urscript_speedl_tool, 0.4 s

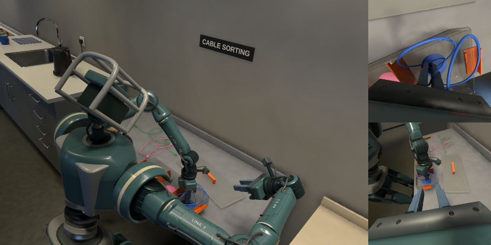R 255 671 771, -59 54 60, 71 -1 70, 30. L 76 890 911, 2 99 -11, 18 -11 -98, 9. Base. Camera 917, 3 48 88, 100 -7 0

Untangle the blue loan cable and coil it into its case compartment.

speedl(in_tool([0.000, 0.000, 0.000, 0.00, 0.00, 0.00]), a=5) # right
rq_move(186) # right
speedl(in_tool([-0.002, 0.006, -0.039, 0.00, 0.00, 0.00]), a=5) # left
rq_move(233) # left
set_base([0.000, 0.000, 0.000])
